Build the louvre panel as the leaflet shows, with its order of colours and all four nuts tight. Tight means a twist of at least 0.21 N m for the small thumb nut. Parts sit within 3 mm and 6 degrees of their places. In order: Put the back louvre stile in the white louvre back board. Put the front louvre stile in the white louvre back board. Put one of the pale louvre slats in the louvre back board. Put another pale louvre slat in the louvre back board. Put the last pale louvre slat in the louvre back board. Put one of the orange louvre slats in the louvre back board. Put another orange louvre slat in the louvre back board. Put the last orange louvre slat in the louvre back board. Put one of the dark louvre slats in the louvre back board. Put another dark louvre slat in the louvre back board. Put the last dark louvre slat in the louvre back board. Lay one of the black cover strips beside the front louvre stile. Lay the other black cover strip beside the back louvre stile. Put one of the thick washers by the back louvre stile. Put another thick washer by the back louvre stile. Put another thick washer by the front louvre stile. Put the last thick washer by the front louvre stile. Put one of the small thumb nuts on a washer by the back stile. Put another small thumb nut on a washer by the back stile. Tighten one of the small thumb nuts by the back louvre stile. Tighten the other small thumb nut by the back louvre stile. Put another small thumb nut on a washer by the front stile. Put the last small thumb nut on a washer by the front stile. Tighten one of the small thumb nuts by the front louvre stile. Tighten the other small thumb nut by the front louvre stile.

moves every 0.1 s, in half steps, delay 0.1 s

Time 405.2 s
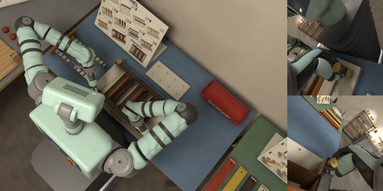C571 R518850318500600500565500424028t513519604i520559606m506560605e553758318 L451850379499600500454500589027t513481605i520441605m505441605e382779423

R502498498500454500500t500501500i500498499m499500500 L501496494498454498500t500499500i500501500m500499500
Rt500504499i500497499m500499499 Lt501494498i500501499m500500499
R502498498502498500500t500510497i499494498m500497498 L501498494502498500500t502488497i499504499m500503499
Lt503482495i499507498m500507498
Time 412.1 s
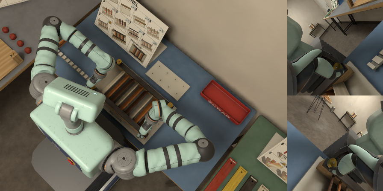C571 R518850318500600500429500430018t508525603i520555605m505555604e570771285 L451850379500600499569501573017t520476604i520446605m504448604e410784427

R498496498500508500500 L501496496500508500500
R498496498500516500500t513524491m499491497 L502496498500514500500t488476491
R499498496502518500500 L502496498502518500500
R499498496502516500500 L501496496502518500500t487477491
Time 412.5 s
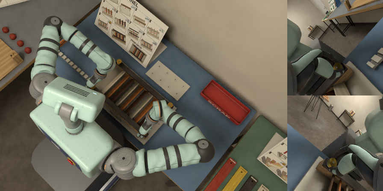C571 R518850318500600499426500433018t508525603i520555605m505555604e570772284 L451850379499600499572501570017t520476604i520446605m505447604e412784427

R499498496500510500500t513524490i498486495m500494497 L501496496500512500500
hold
Lt487477490
Rt514524490i496485495m501495498
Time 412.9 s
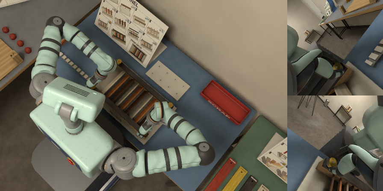C571 R518850318500600500420500440016t509525603i521555605m504552604e570772282 L451850379499600499578501562018t518476604i520445605m505447604e414784427

hold
L501496496502508498500
L501496496502516498500
Rt515524489i497484494 L501498496502520500500
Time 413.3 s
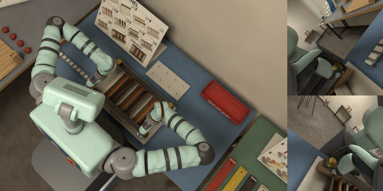C571 R518850318500600500420500440017t509525603i521556605m505552604e570772282 L451850379500600499579501561018t518476604i520446605m505446604e414784427

L501496496500518500500
R502498491500502500500t514524490m500497499 L503496493500510500500
hold
hold
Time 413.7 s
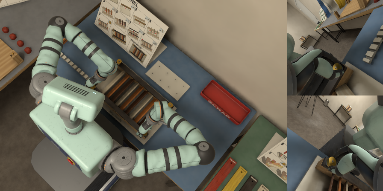C571 R518850319500600500420500440016t512525603i520557605m505551603e570772282 L451850379500600499586501552018t518476604i520446605m505446604e417784427

L503496493502510500500
L503496493502518500500
L503496493502520500500
L503496493500518500500
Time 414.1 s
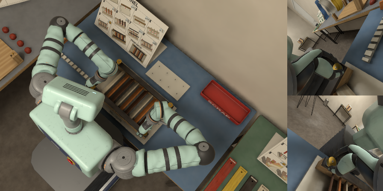C571 R518850319500600500420500440016t512525603i520556605m505551603e570772281 L451850379500600499588500548018t518476604i520446605m505446604e418784427

Rm500499500 L503496493500512500500
hold
hold
L503496493502510500500
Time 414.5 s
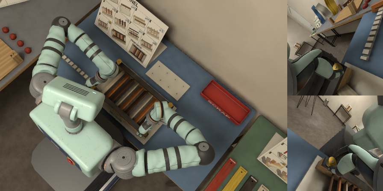C571 R518850319500600500420500440016t512525603i520557605m505551603e570772281 L451850379500600499592501539018t518476604i520446605m505446604e420783427

L503496493502518500500
L503496493502520500500i499514495
L503496493502518500500
L503496493500512500500
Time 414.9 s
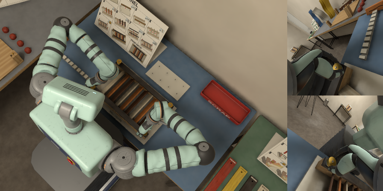C571 R518850319500600500420500440016t512525603i520557605m505551604e570772281 L451850379499600500595501530018t518476604i520446605m505446604e423783426

hold
Li497512496m501510496
hold
R501498494 L501496494500500500500
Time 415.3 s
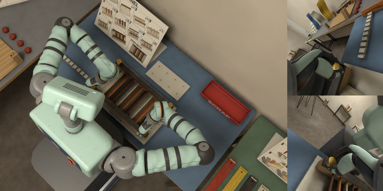C571 R518850319500600500420500440016t512525603i520557605m505551604e570772281 L451850379499600499597501526017t518475604i521447605m505445604e424783426

hold
Rt513524489i497482493
hold
Rt510521492i498485495m500500501 Lt489481493i498510497m500510496
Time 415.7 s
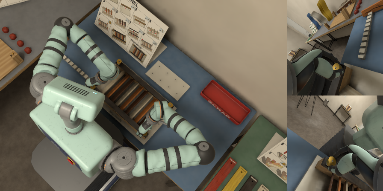C571 R518850319500600500420500440015t513525603i519556605m505551603e570772282 L451850379499600499597501526017t518475604i521447605m505445605e423783426

Rt505509497i500494498m500500501 Lt495492498i499504499m500504499
Rt500499500i501501500m500501500 Lt500501500i500499500m500499500
Rt500499500i501501500m500501499 Lt500501500i500499500
Rt501498500i501502500m500502499 Lt499502500i500498500m500498500
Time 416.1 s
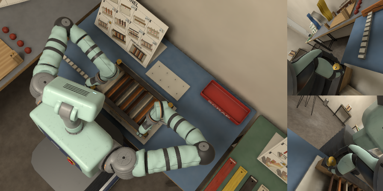C571 R518850319500600500420500441018t511524604i519558605m505551604e570772282 L451850379499600499597501526020t519477604i521445605m505444605e423783426

Rt502499500i500502500m500503500 Lt498502500i500499500m500498500
Rt502496500i500505500m500506500 Lt498504500i500496500m500495500
Rt502491500i500507500m500512501 Lt495508500i499491499m500492500
Rt502490500i500505500m500513501 Lt495508500i499491499m500494500
